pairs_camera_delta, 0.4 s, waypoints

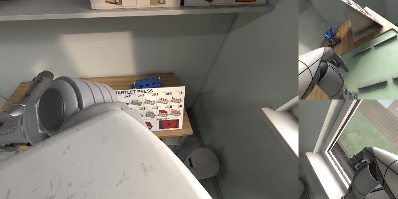R 545 78 78, 0 61 80, 84 -43 33, 104, tips 9 -10 133, 25 112 135, 7 113 135, -11 113 131. L -482 33 836, 1 60 80, -94 27 -20, 35, tips 13 -14 134, 16 -85 135, 7 -47 80, -11 -43 71. Base. Head 58 53. Camera 788, 0 -60 -80

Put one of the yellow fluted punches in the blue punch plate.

R: position x=+0 y=+0 z=+0 ring ring_x=+0 ring_y=+0 ring_z=+0 | L: position x=-83 y=+41 z=-14 rotation rx=-0.3 ry=-5.0 rz=-6.3 grip=-1 thumb thumb_x=+0 thumb_y=-2 thumb_z=+0 index index_x=+0 index_y=-1 index_z=+1 middle middle_x=+0 middle_y=-1 middle_z=+0 ring ring_x=+0 ring_y=+0 ring_z=+1 | base forward=+0 left=+0 turn_left=+0.0
